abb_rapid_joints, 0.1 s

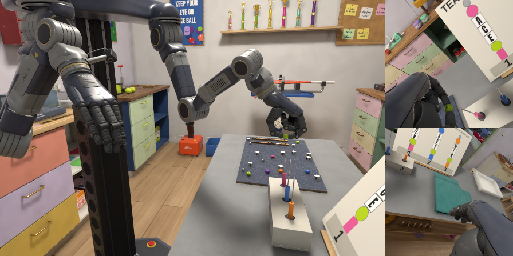R joints 83 29 -75 140 29 -104 18, 355 -240 249, 0 0 -100, 100 0 0, 96, tips 15 -12 123, 21 106 124, 4 106 125, -13 107 122, -28 104 102. L joints -9 34 -3 85 -20 -89 34, 588 169 186, 0 0 -100, -89 -45 0, 3, tips 18 -33 106, 18 -58 108, 6 -44 68, -10 -41 61, -22 -40 55. Torso joints 667. Base. Camera 826 -493 412, -64 72 -28, 75 66 -2
T_ROB_R: MoveAbsJ [82.6,29.1,-74.7,139.9,28.8,-104.3,18.2], vmax, fine, tool0;
T_ROB_R: g_MoveTo 96.0;
T_ROB_R: Set_thumb [14.9,-12.0,123.1];
T_ROB_R: Set_index [21.1,105.6,124.2];
T_ROB_R: Set_middle [3.9,106.3,125.3];
T_ROB_R: Set_ring [-12.5,106.7,121.6];
T_ROB_R: Set_little [-28.2,104.3,102.2];
T_ROB_L: MoveAbsJ [-8.6,34.3,-3.4,85.2,-20.0,-88.8,33.6], vmax, fine, tool0;
T_ROB_L: g_MoveTo 2.7;
T_ROB_L: Set_thumb [17.7,-33.3,106.2];
T_ROB_L: Set_index [18.3,-58.3,108.0];
T_ROB_L: Set_middle [6.3,-43.7,68.2];
T_ROB_L: Set_ring [-9.8,-40.9,60.7];
T_ROB_L: Set_little [-21.7,-40.3,55.5];
Set_torso [667.2];
Set_base [0.0,0.0,0.0];

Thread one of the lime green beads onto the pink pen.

T_ROB_L: MoveAbsJ [-9.0,33.8,-3.6,84.8,-20.2,-88.4,34.4], vmax, fine, tool0;
T_ROB_L: g_MoveTo 0.5;
T_ROB_L: Set_thumb [18.1,-34.9,105.6];
T_ROB_L: Set_index [19.2,-55.3,107.2];
T_ROB_L: Set_ring [-9.9,-41.0,60.4];
T_ROB_L: Set_little [-21.3,-40.0,55.8];
Set_base [0.1,0.0,0.0];
